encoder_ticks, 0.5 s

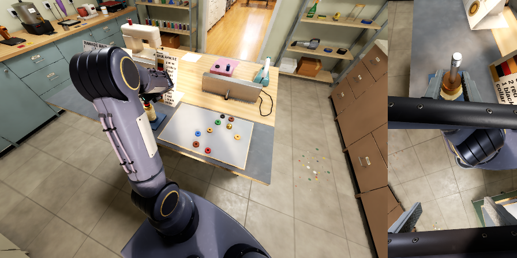R joints -32 -30 -3 104 -21 115 22, 179 -279 350, 0 0 -100, 0 100 0, 110. L joints 4 14 -30 102 -70 50 -78, 369 592 168, -2 71 -70, 100 2 0, 32. Torso joints 505. Camera 33 44 653, 51 36 -78, 57 -82 0
1678,1707,2014,3226,1811,3360,2304,110,2093,2208,1711,3209,1254,2616,1161,32,505

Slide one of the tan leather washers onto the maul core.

1679,1707,2014,3226,1811,3360,2304,110,2100,2219,1710,3212,1257,2605,1166,44,505
